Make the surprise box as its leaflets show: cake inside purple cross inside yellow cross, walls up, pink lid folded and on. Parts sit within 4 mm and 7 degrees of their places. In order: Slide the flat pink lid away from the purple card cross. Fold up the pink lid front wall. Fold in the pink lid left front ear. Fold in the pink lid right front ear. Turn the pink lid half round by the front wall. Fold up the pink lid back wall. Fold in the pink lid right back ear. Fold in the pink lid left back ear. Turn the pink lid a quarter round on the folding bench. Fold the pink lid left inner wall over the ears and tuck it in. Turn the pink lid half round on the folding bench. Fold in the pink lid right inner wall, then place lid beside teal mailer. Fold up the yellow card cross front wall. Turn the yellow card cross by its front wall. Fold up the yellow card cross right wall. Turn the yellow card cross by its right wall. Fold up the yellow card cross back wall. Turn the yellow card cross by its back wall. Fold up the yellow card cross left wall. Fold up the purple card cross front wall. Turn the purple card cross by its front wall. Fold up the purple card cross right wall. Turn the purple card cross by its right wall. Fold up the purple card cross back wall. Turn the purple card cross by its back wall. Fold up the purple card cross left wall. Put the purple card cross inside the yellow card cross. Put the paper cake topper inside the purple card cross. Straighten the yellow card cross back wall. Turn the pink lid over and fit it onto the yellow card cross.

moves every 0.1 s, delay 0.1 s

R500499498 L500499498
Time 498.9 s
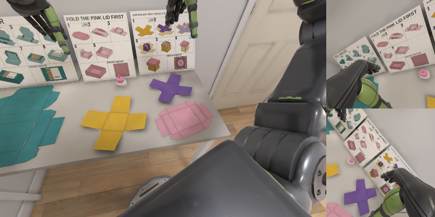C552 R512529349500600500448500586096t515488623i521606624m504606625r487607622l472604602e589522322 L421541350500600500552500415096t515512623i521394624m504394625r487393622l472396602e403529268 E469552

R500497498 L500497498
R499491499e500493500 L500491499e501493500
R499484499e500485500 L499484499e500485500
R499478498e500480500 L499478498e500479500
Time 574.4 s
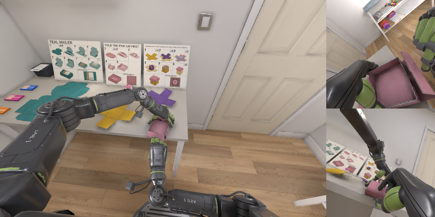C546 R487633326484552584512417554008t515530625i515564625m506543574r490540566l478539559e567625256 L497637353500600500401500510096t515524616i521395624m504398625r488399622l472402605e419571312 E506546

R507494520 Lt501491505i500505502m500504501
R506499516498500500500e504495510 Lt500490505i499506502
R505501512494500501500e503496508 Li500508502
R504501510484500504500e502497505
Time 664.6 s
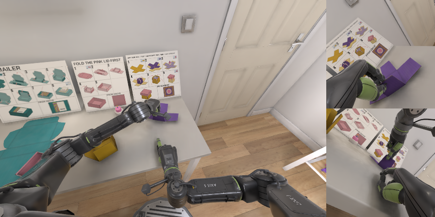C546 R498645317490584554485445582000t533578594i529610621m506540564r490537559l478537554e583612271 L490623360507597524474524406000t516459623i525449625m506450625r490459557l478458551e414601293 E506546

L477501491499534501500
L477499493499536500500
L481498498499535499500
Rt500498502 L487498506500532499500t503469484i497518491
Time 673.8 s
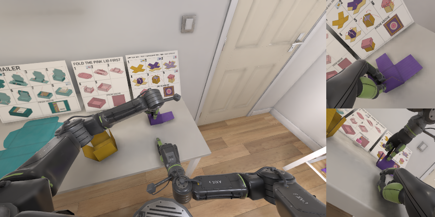C546 R499645319486584552479446581000t533578594i529609622m506540564r490537559l478537554e588609271 L488624356502600492529492405000t516457624i525448625m509446625r490459564l479461557e424589306 E506546

Li494518492r500500497l500500498
L501499497504500501500i495518491r500500497l500500498
L503498491511500503500i495519491r500500497l500500498
L504497486518500505500
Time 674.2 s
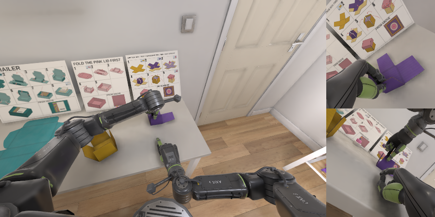C546 R499645318486584552479446581000t533578594i529609622m506540564r490537559l478537554e588609271 L488624356501600497529497404000t515457624i524448626m508446625r490459560l479460555e424589306 E506546

L504496484520500506500i494517491m497517490r500499497l500499498
R500501498500502500500t500497503 L501497487517506505500
R498501496500506500500 L493498493509520502500
R497500494500508499500 L485499498503532501500i493515492r499499499l500499498e446483485
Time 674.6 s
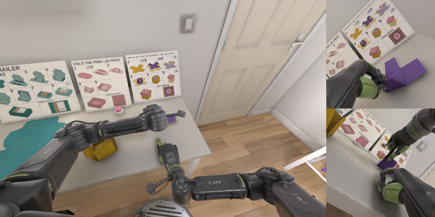C546 R499645318486584553481446582000t533578594i529609622m506540564r490537559l478537554e587609271 L488623351495597523521523405000t515458624i527450625m507446625r490459557l478459552e422592304 E506546

R497500495500505499500 L482499501500537500500e441475481
R499501498 L484499504499538500500e446472479
L486499507499538499500t507466482i494517492r500499499e455471480
L488499509500536499500e465471484
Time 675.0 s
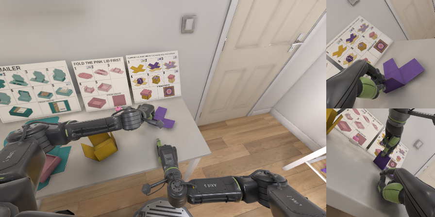C546 R498645317490584553486446583000t532578594i529609622m506540564r490537559l478537554e584612270 L483624353506597523469523408000t514457624i524448625m506446625r490458557l478458551e400583297 E506546

L490498509500532499500
L493497509500529499500e488469500
L494497510500526499500
L495497510500521499500
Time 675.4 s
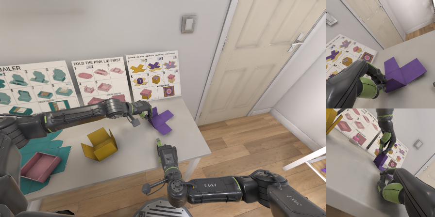C546 R498645317490584553485446583000t532578594i529609622m506540564r490537559l478537554e584612270 L479624356516597517430523432000t515458624i527450625m507446625r490457556l478458551e390570294 E506546

Rt501498503 L497498509500518499500
L498498508500517500500
L499498509500519500500e508514504
L500498510500524500500t507465481i492517492e515526507
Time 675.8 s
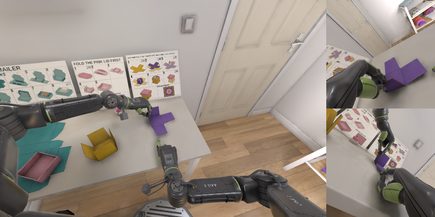C546 R498645317490584553485446583000t533578595i529609622m506540564r490537559l478537554e584612270 L477623360520597511415523453000t515458624i527450625m507446625r490457556l478458551e391563297 E506546

L500499511500528500500
L501498509498521498500
L501499507493509497500t508466481i495519490
Rt500497503 L500500506491502498500
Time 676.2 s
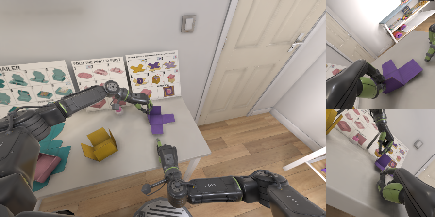C546 R498645317490584553485446583000t533578595i529609622m506540564r490537559l478537554e584612270 L477623364525597501405524482000t515457624i523448626m506446625r490457556l478458551e399572301 E506546

L499500506490500499500
L499499504493500499500
hold
hold
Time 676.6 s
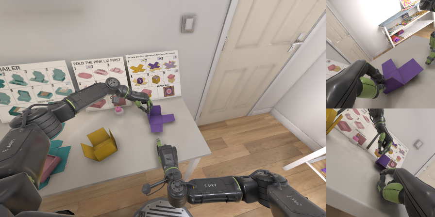C546 R498645317490584553485446583000t533578595i529609622m506540564r490537559l478537554e584612270 L477623366527596489405524480000t515457624i523448626m506446625r490457556l478458551e405573305 E506546

R487501516499505499500 L501499499
R475501530497508499500t500497502e461504516 L501500499501499501500
R480501523497506499500e470501513 L500506495508499501500
R493500509 L499509490514500500500
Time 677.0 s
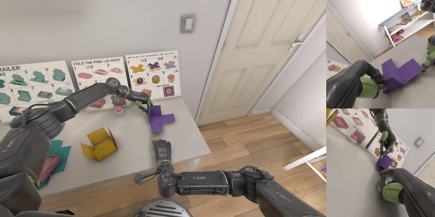C546 R492645325494585552491448585000t533578594i529609622m506540564r490537559l478537554e576613273 L477624366526596491405524479000t515457624i523448626m506446625r490457556l478458551e405573305 E506546

R499493504502501500500t500497503 L498507489511500497500
R500484509504500500500 L497506493504500494500
R500478517502500500500t500500501i500501500 L498506497
R499479523499500500500t500502498 L500505498500501499500
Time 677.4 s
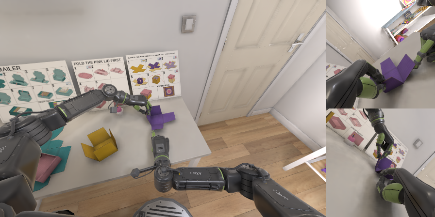C546 R491641329495584554492446584000t533576597i529609622m506540564r490537559l478537554e573612276 L476625364532595504407532482000t515457624i523448626m506447624r490457556l478458551e398576299 E506546

R498486526497500500500e496487516
R498494527496500500500t500502498i500501499e495488515
R498499523495500500500i500502499e495491511
R499502517494500499500i500501499
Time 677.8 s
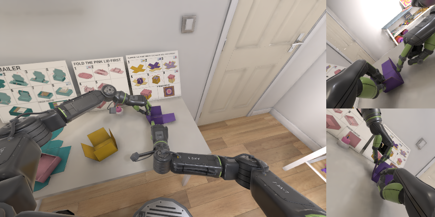C546 R490637340495587549492450586000t533578595i529610621m506540564r490537559l478537554e571608282 L476625364533594504407533483000t515457624i523448626m506447624r490457556l478458551e398577299 E506546

R500505512494500499500
R500508509495500500500
R500510507
R500511506499500500500
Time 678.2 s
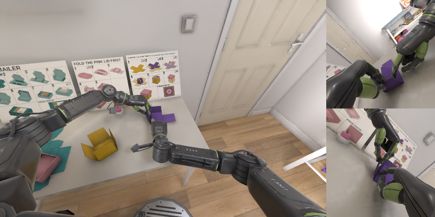C546 R490640345496590542492457590000t533578594i529611621m506540564r490537559l478537554e570606284 L476625364533594504407533483000t515457624i523448626m506447624r490457556l478458551e398577299 E506546

R500512505i500499501
R500511504 L502504498499500502500
R501508502i500498501 L505500498499500506500
R501504500 L509497498499500511500t506474487i497515493m499513493
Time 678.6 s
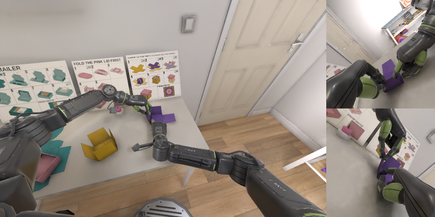C546 R489644347496591542492458590000t533578594i529612621m506540564r490537559l478537554e568607283 L476625364531595504407531483000t515457624i523448626m506447624r490457556l478458551e398576299 E506546

Ri500497501 L508497499t502491497i499505498m500504498
R502503500 L504499498499501503500t500501500i499499500m499499500
Lt499503500i498497500m498496500
Ri500496502 Lt500504500i500495500m499495500
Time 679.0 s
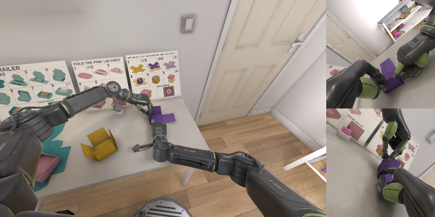C546 R489645347495590543491457590000t533578594i529612621m506540564r490537559l478537554e568607283 L478625364523597503404523483000t514460624i524446626m507446625r490457556l478458551e400573301 E506546

L501499499t501514499i500486500m500486500r500500503l500502504
Ri500495502 Lt501512500i500488500m500490501r500501504l500501503
Lt500508500i500493500m500494501r500502507l501502506
hold
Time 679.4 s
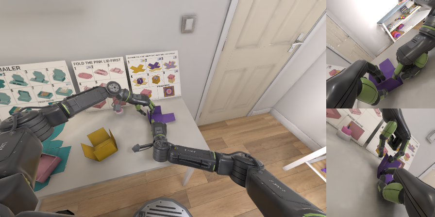C546 R489645347495590543492457590000t533578594i529612621m506540564r490537559l478537554e568607283 L478625364522597502404522483022t515471624i523434626m506434625r490458559l478459554e400573301 E506546

Ri499494502 Lr500500503l500500503
Ri499493502 L500496499r500500502l500500502
Ri499492502 L497484499r500500502l500500502
L495472498500497501500l501501502
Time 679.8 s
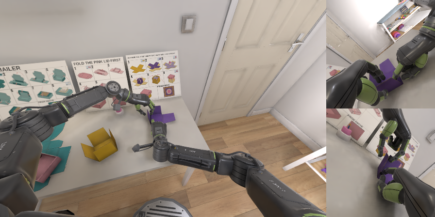C546 R489645347495590543492457590000t533578594i529612620m506540564r490537559l478537554e568607283 L477624364522597502404522483023t515472624i524434626m506434626r490459564l478460558e400573301 E506546

Ri499492503 L499477496498487503500e486479495
L506489493496476504500r500501501e486476495
L509495492496472503500
Ri499491503 L509496492496473503500
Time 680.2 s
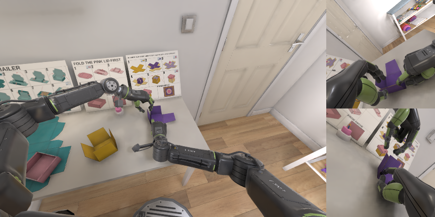C546 R489645347495590543492456590000t533578594i529612620m506540564r490537559l478537554e568607283 L478616362517598504410517460023t515472624i524434626m506434626r490460566l479461559e395565300 E506546

R502499497499500499500 L508496493496474503500
R502492492501500499500e503497502 L508496493496473503500e502498502
R503486487502500500500i499492503 L509496493496472503500e506507504
R503486478504500501500 L509495493496470504500e512505509
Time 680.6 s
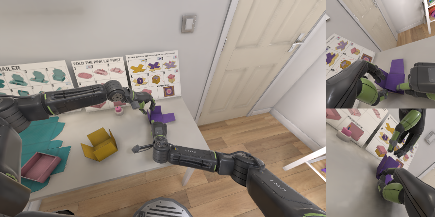C546 R490643345496589544491455589000t533578594i528604623m506540564r490537559l478537554e569607283 L480615359511599504432510427023t515472624i524434626m506434626r490460566l479461559e394559300 E506546

R504491467506500501500i500503499 L510494493496468504500e519503514
R505498457506500500500i501506498 L510494494496467504500e524502517
R506503451505500500500i501507498 L510495493496467504500e529501519
R505511452504501501500 L509495493495467504500e533497520
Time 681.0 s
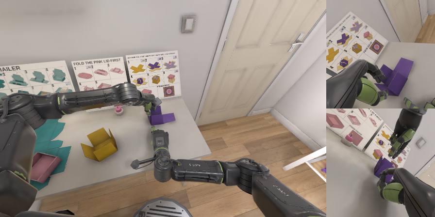C546 R491640331495586551491448585000t533578594i528607622m506540564r490537559l478537554e572610278 L484613357504600501473502404023t515472624i524434626m506434626r490460566l479461559e401561305 E506546

R504516458 L509497493495468504500
R503512473501500500500 L506507495497479503500
L503518497
L500516499
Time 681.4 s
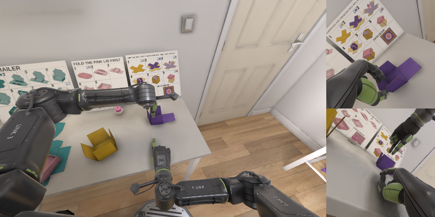C546 R492645316495584554492445583000t533579594i529610622m506540564r490537559l478537554e573616270 L486615354501600497509497400023t515472624i524434626m506434626r490460566l479461559e413561312 E506546

R499500500
Rt500499501 L500500499500500500500
hold
hold
Le501511498
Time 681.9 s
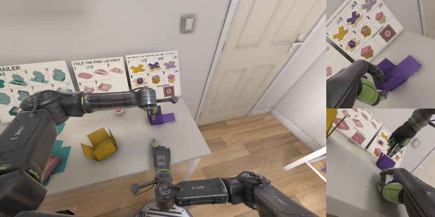C546 R492645316495584554492446584000t533579594i529610622m506540564r490537559l478537554e574616270 L486618354500600497509497400023t515472624i524434626m506434626r490460566l479461559e414564312 E506546

Rt500498502 L501498499e501525495
Le504530494
Le505531493
Le506531492
